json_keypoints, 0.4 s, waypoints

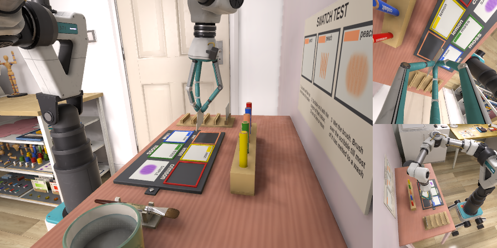R 551 0 858, -12 6 -99, -99 -3 12, 0, tips 0 -6 199, 4 3 199, -4 3 199. Camera 731 -633 1024, -33 89 -31, 95 32 -7
{"arm": {"points": [566.0, -7.5, 977.1, 560.9, 0.6, 857.1, 541.1, 0.0, 859.6], "thumb": [0.0, -5.7, 199.1], "index": [4.4, 3.4, 198.9], "middle": [-4.4, 3.4, 199.1]}}

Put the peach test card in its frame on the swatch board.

{"arm": {"points": [565.7, -22.4, 955.5, 560.8, -14.4, 835.3, 537.5, -15.1, 838.5], "thumb": [0.0, 4.6, 195.4], "index": [-7.7, -4.6, 192.9], "middle": [7.4, -4.6, 193.6]}}
